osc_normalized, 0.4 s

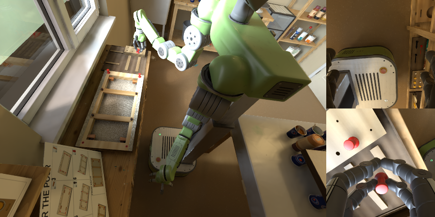R 417 -572 891, 0 -1 -100, -85 52 -1, 0, tips 19 -6 146, 18 7 146, -18 14 147, -18 -11 147. L 148 348 572, 0 0 -100, 99 -11 0, 126, tips 18 74 147, 18 -74 147, -18 -74 147, -18 74 147. Base. Camera 279 508 1636, -9 -57 -82, -99 -5 14

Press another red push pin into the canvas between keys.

[0.151, 0.600, -0.012, -0.005, 0.000, -0.043, 1.00, 0.000, 0.000, 0.000, 0.000, 0.000, 0.000, 0.000, 0.000, 0.000, 0.000, 0.000, 0.000, 0.000, 0.000, 0.000, 0.000, 0.000, 0.000, -1.00, 0.000, 0.000, 0.000, 0.000, 0.000, 0.000, 0.000, 0.000, 0.000, 0.000, 0.000, 0.000, 0.000, 0.000, 0.000]
